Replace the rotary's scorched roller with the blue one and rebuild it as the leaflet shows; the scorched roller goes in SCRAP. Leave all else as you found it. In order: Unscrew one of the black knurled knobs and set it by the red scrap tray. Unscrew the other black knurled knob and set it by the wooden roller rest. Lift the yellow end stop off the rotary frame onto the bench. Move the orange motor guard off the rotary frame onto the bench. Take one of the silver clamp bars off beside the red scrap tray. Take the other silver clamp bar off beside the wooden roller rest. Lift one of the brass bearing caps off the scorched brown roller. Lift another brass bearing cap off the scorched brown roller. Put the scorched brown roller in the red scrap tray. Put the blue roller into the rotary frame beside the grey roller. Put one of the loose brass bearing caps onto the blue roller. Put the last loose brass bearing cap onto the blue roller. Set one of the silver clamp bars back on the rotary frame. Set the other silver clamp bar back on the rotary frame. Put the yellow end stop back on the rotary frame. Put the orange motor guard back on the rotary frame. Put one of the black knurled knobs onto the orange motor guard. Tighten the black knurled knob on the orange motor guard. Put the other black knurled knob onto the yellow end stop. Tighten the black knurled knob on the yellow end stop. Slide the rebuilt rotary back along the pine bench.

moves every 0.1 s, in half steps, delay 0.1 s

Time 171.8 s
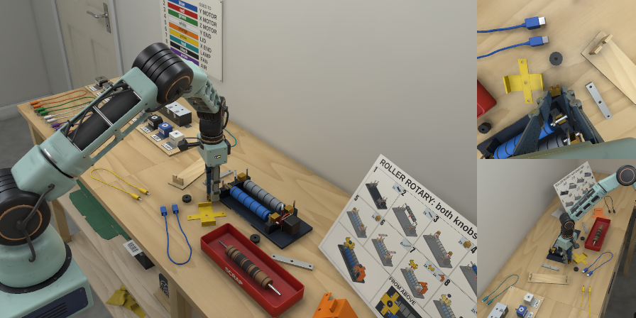C534 R484716521500600500461500592029e466593453

R500502500500502500471
hold
R501502498500500500500
hold
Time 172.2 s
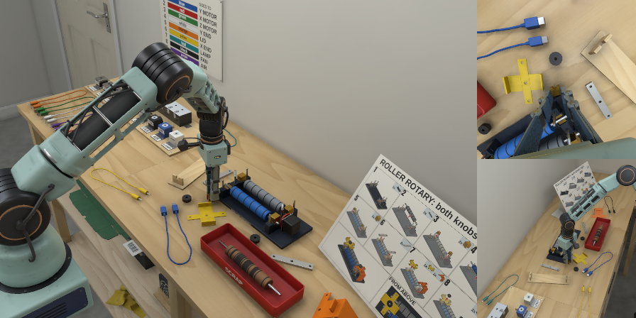C534 R484716521500600500462500593022e466593453

hold
hold
hold
hold
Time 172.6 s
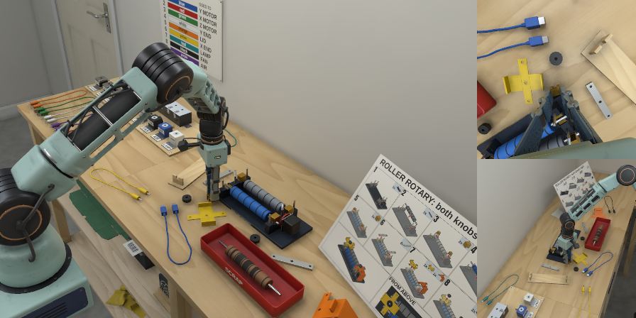C534 R484716521500600500462500592021e466593453

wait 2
R498480499
R496460499501502496500
R481448504501506484500
R463452504501512471500
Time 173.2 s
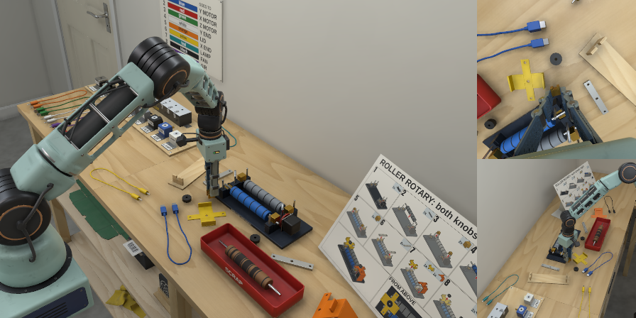C534 R484712520501600501462500593021e464590452

R449468506502518458500
R442490506503522451500
R439500507503524446500
R439500507503524443500
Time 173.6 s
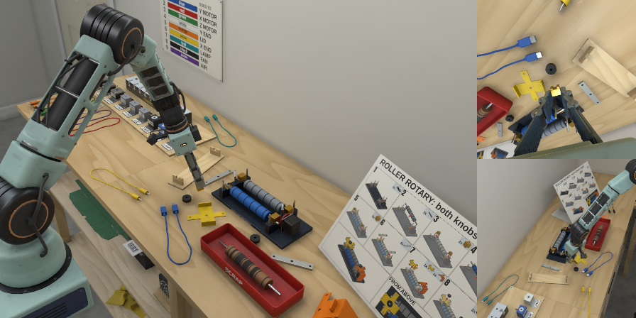C534 R472706521534594500478508597021e443577459

R438500508503524443500
R439502507503524443500
R439502507505524443500
R438502508505524443500
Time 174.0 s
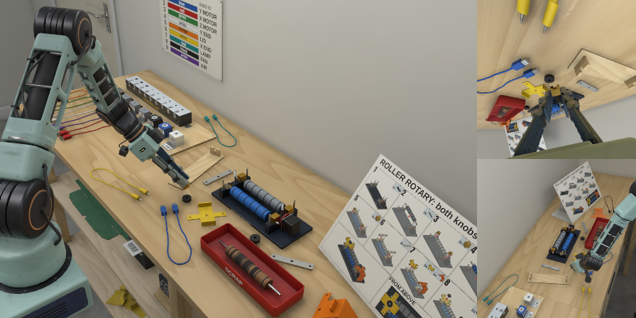C534 R461706522564577494497510599021e414581475

R439504507503524446500
R446508504503522451500
R463522501503516461500
R478534500502510472500
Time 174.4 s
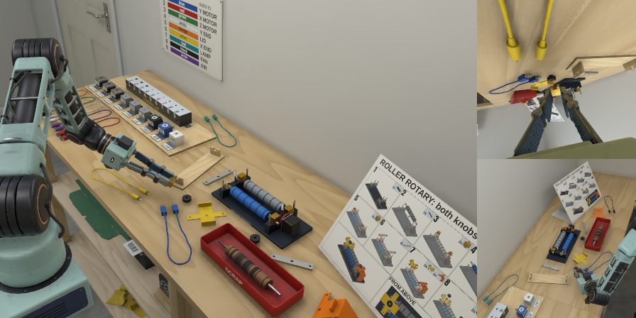C534 R447708523588543481520503598021e392601487

R494534498500506486500
R498526499501502496500
R500514500
R500504500500500500500
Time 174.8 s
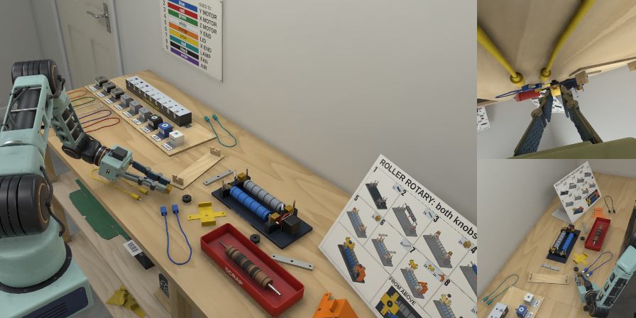C534 R446714523591534478524500597021e387616491

hold
hold
R500510500
R500520500
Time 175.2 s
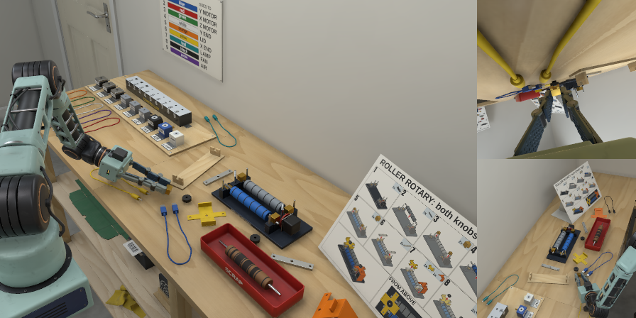C534 R446714523591534478524500597021e387616491

R500520500
R500512500
hold
hold
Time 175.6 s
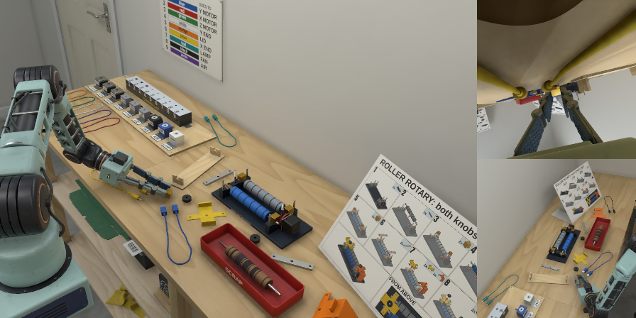C534 R446718523591534478524500597021e387620492

hold
R499500502
R499502502
R500502500
hold
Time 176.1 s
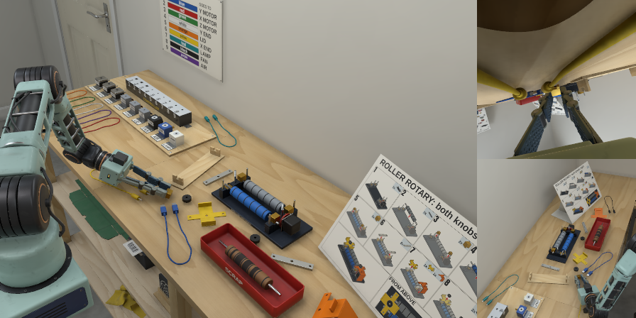C534 R446718523591534478524500597021e387620492

hold
hold
R500502500
hold
hold
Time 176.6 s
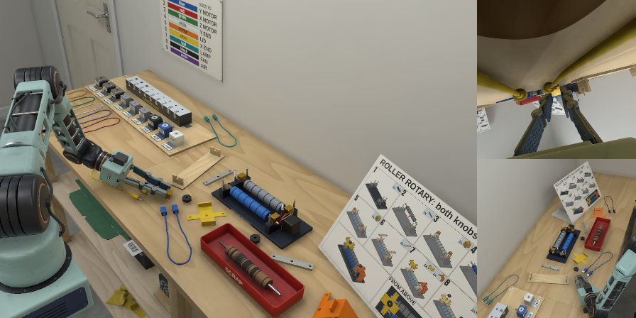C534 R446718523591534478524500597021e387620492

R500502500
R500504500
hold
hold
R500502500502500501511
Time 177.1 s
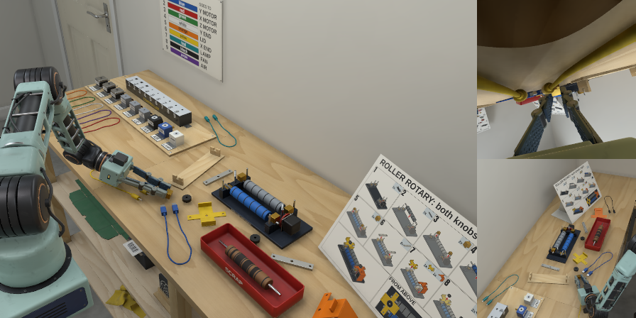C534 R446718523591534478524500597021e386621492

hold
hold
hold
hold
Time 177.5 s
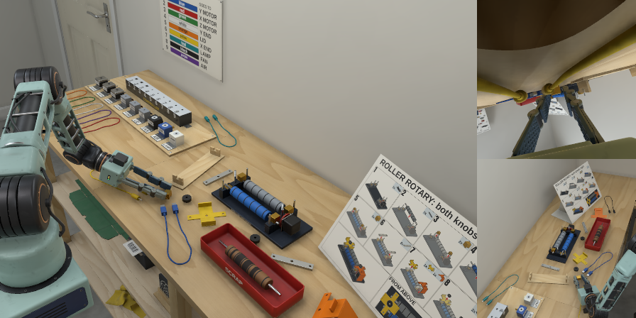C534 R446719523591534478524499597032e386621492

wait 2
R483490503
R470478508
R475458507
R492446502501504503503
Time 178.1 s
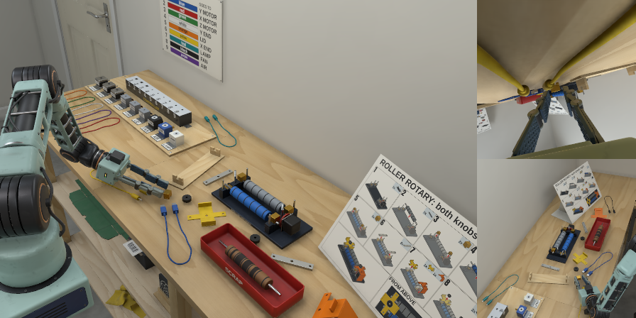C534 R442716524591534478524499597032e385619492

R499454497506526519500
R503474495514550536500
R509484494522564545500
R512486494528568544500
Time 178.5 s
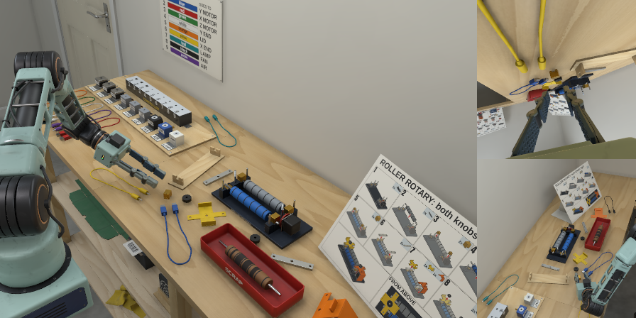C534 R441707524580548464541499591035e393609490

R513488492535568541500
R515492493540568537500
R516492494544568531500
R518492495548570526500
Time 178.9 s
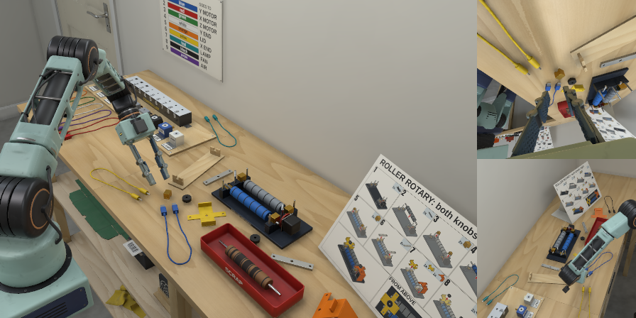C534 R443704522538578450580499560035e414599486

R518494495551568521500
R519494496553568515500
R519500496553566508500
R517506497548560501500
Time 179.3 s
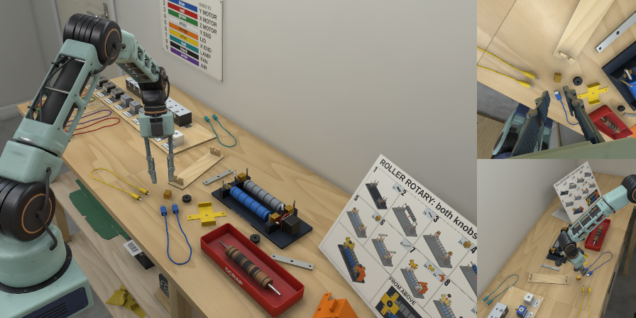C534 R447703522504596473599499512035e429583472

R511514498534544497500
R504520501521526498500
R501520503510512500500
R502514501
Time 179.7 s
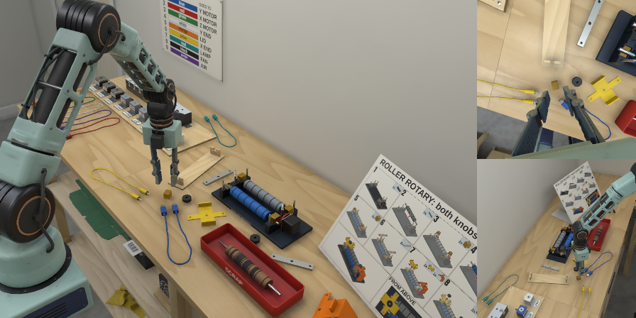C534 R450706521500600499598500478035e431574463

R500508500
hold
hold
hold
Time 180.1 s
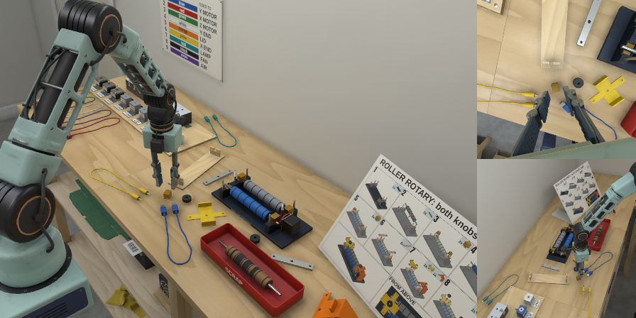C534 R450708521500600501597501476035e432574463

R499514502
R498528503
R498536503
R499534502
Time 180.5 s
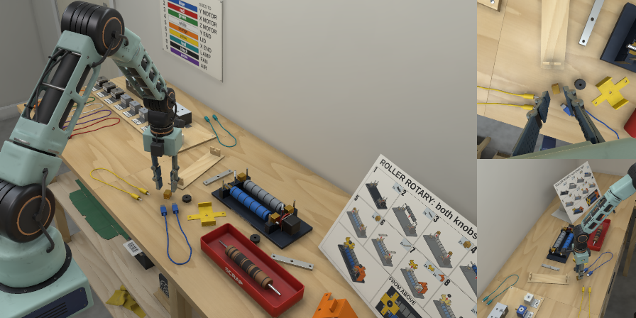C534 R450711522500600501597501476035e432576465

R498526499
R500516500
R500508500
hold
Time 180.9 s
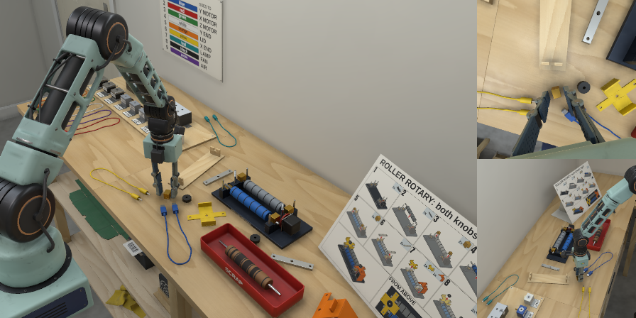C534 R449717522500600501597501476035e433579468

hold
hold
R500500500500500500465
hold
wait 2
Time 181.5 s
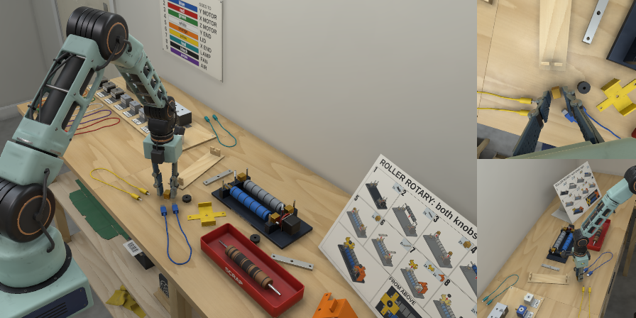C534 R449717522500600501597501476026e433580468

hold
hold
hold
hold
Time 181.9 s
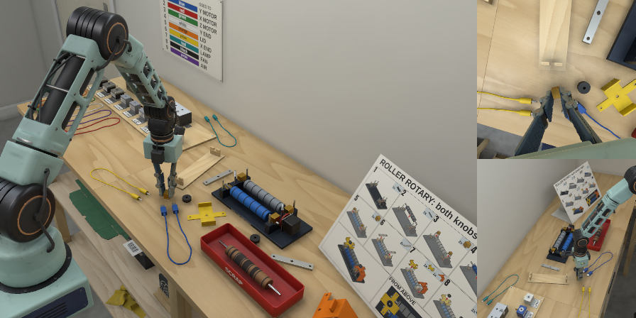C534 R449717522500600501597500476017e433580468

hold
hold
R502480501500502500500
R509460501500506500500
R532448500500516500500
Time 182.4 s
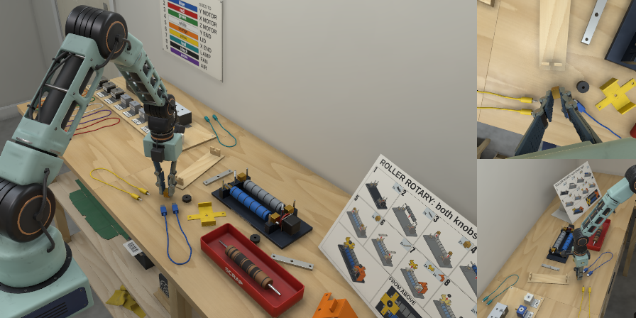C534 R449715522500600501597500476017e433579467

R558448501500526500500
R578454503500530500500
R588460503500532500500
R588466503500532500500
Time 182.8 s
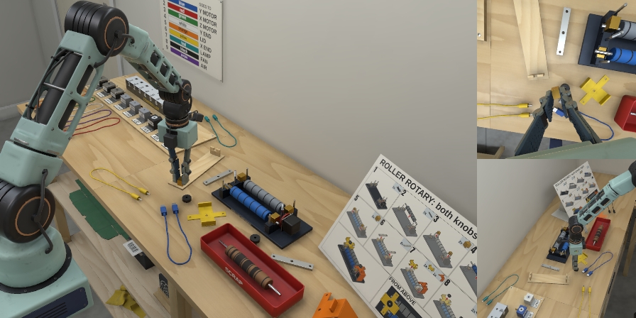C534 R461705522500600501591500460017e435575463

R588468503500532500500
R588468503500530500500
R590470504500532500500
R585484503501530498500
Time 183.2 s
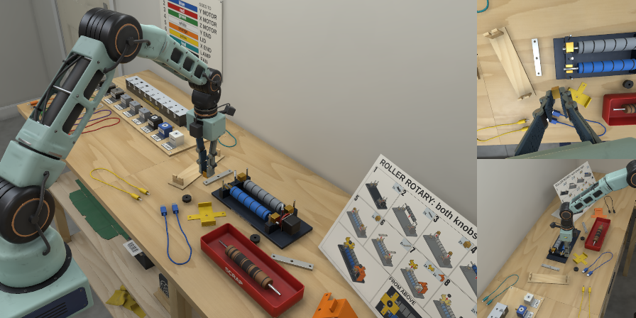C534 R480697523499600501579501439017e441578462

R574504502499526497500
R545530502499516497500
R514550500500506500500
R502542501
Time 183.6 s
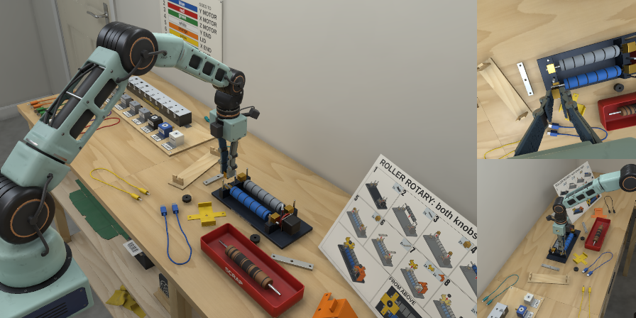C534 R495699524500600500566500425017e448585464

R500524500
R498510499
hold
hold
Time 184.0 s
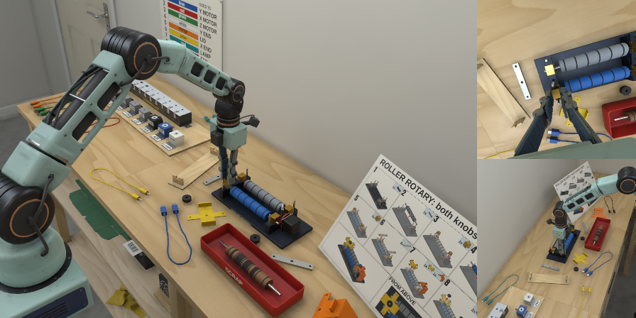C534 R495704524500600500566500425017e449588465

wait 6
R500504500
R500510500
R500510500
R500508500
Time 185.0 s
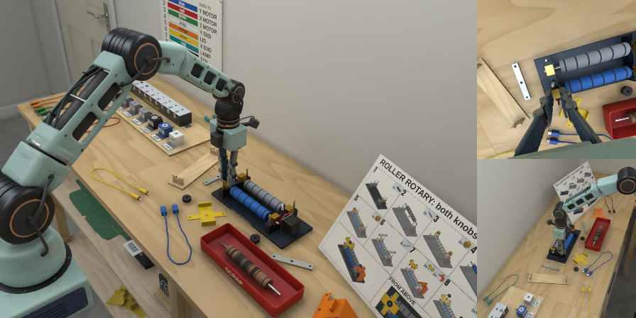C534 R495706524500600500566500425017e449589466

R498508499501500498500
R500508500
R500510500
hold
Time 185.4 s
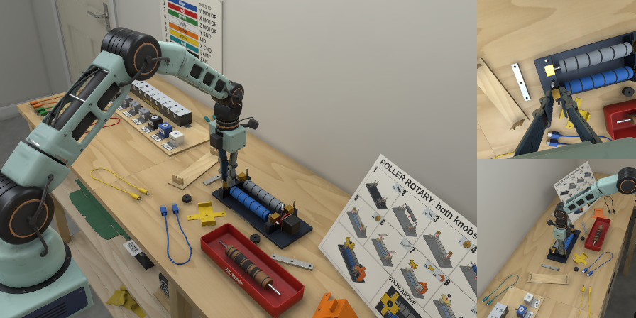C534 R495706524500600501566501425017e449589466

hold
R498506499
R498502499
hold
R501502498
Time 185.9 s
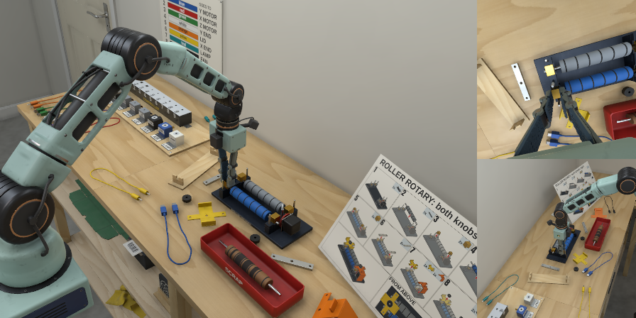C534 R495706524500600501566500425017e449588466

hold
hold
R501500503
hold
R499500502
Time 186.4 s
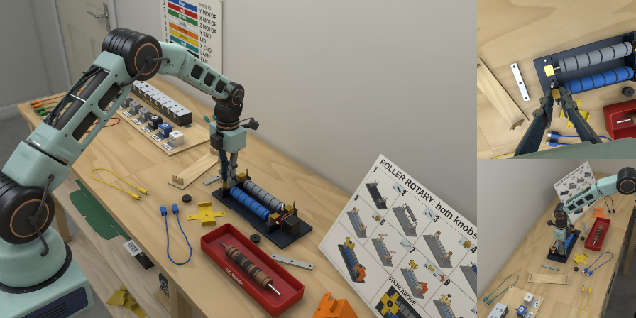C534 R495707524500600501566500425017e449589466

R499500502
hold
R497500501
hold
R500502500
hold
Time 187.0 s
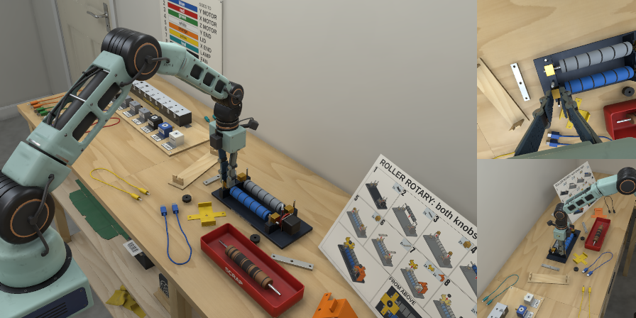C534 R495707524501600501566500425017e449589466

R500504500
R500504500
hold
hold
R500502500500500500510
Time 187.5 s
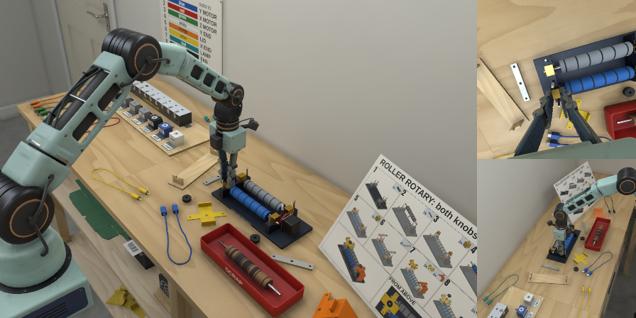C534 R495707524500600501566500425017e449589466

R500502500500500500506
R500500500
hold
hold
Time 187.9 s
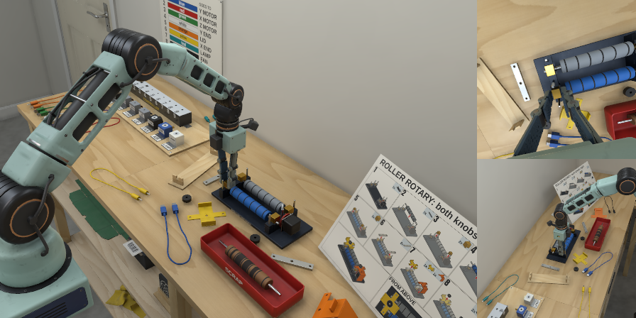C534 R495707524500600501566500425023e449589466

hold
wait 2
R500486500
R500472500
R500460500
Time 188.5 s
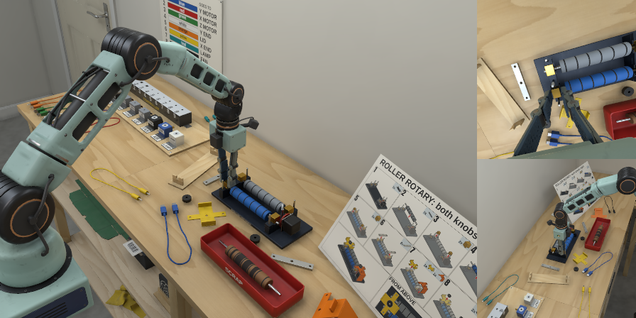C534 R495706524500600501566500425023e449588466

R498456503499500502507
R492454526
R484464552
R476494573
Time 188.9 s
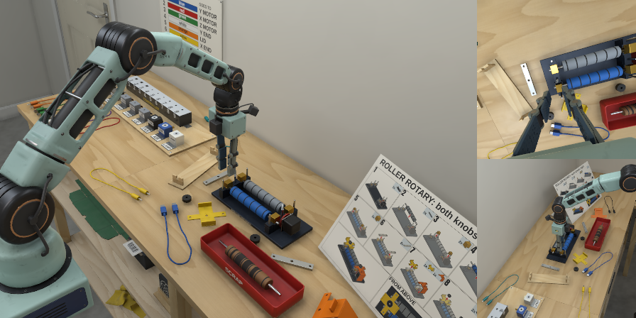C534 R494695528500600501566501425030e447585464

R472524583
R474544579
R478552567501500498500
R486550541
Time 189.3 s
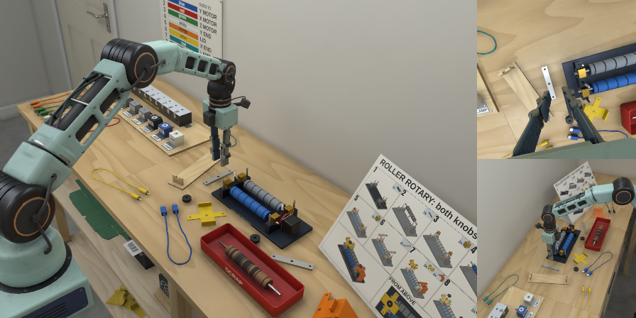C534 R488701544500600500566500425030e446597474

R495544518
R502530504
R502518501
R500508500
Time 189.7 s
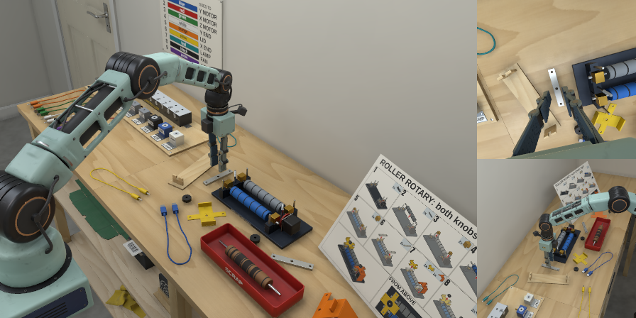C534 R487709548500600500566500425030e445606478

hold
hold
R500514500
R498528499
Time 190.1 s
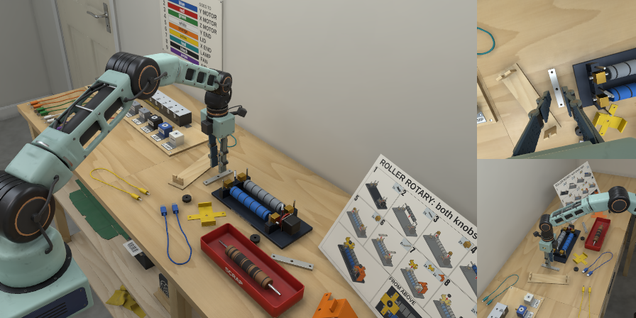C534 R487710548500600501566500425030e445606478

R498536499
R499534502
R500526500
R500516500
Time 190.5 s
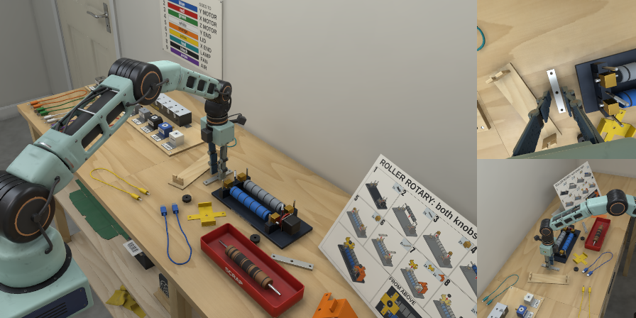C534 R487717548500600500566500425030e446610480

hold
hold
hold
R500500500500498500470
hold
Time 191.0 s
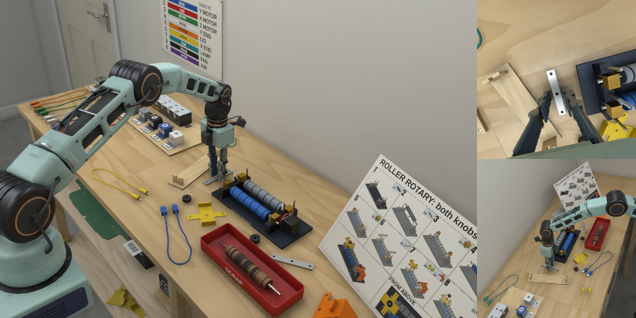C534 R487719548500600501566500425030e446611480

R500500500500500500500
R500500500
hold
hold
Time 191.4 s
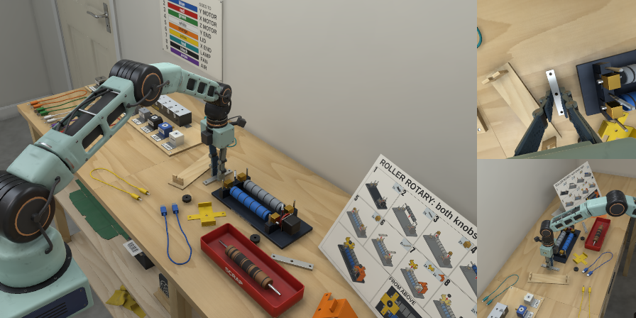C534 R487719548500600501566500425017e446611480

hold
hold
R500480500
R502456497
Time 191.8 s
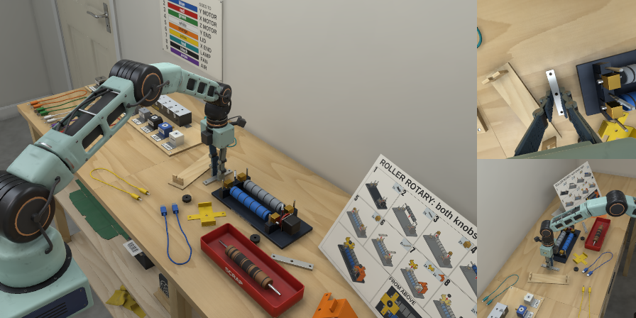C534 R487719548500600501566500425017e446611480

R513436482
R523426467
R534424455
R538426449
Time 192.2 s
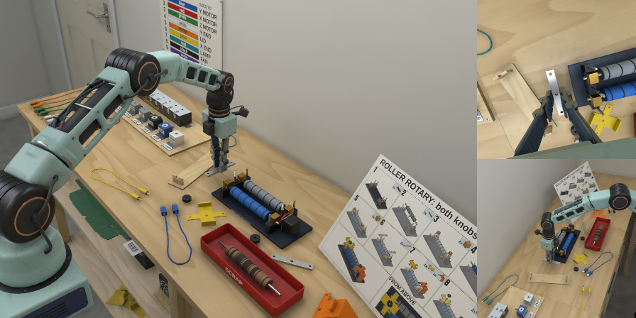C534 R489707545500600501566500425017e446601476

R540434442
R539446444499502502500
R532474457
R523502470
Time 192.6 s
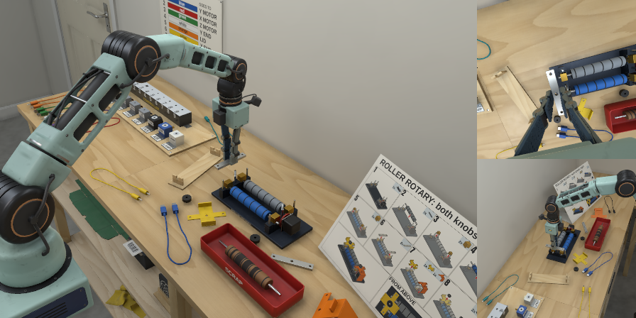C534 R498692533500600501566501425017e449590467

R510516485
R502514497
hold
hold
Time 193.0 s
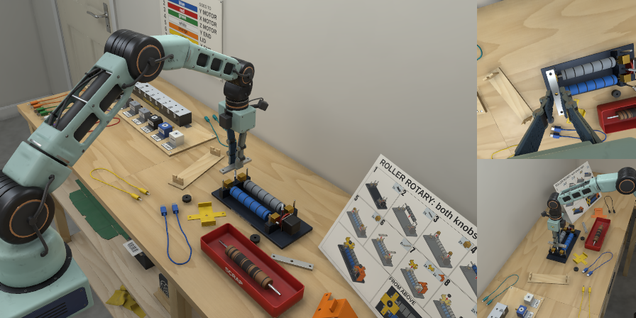C534 R501694529500600501566501425017e450590465

R500500500
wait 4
R498506499
R498514496
R499516497
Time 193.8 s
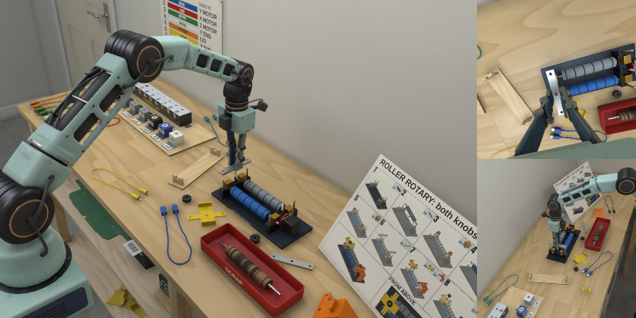C534 R501694529500600501566501425017e450590466

R500514500
hold
hold
R500500500
